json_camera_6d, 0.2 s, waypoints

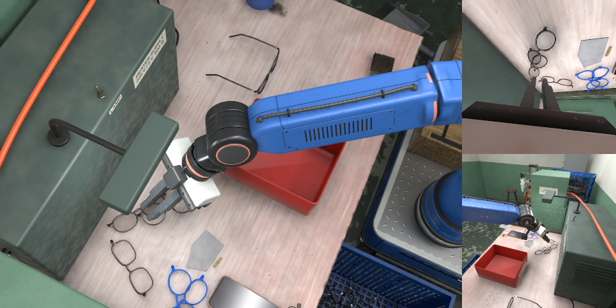R -160 111 1054, -59 53 62, 49 84 -25, 16. Camera 1099, 5 -40 -92
{"arm": {"position": [-0.160, 0.111, 1.054], "rotation": [0.645, -0.155, 0.748, 0.489, 0.836, -0.249], "gripper": 0.016}}

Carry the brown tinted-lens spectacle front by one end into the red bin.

{"arm": {"position": [-0.209, 0.130, 1.066], "rotation": [0.639, -0.149, 0.755, 0.488, 0.837, -0.247], "gripper": 0.016}}
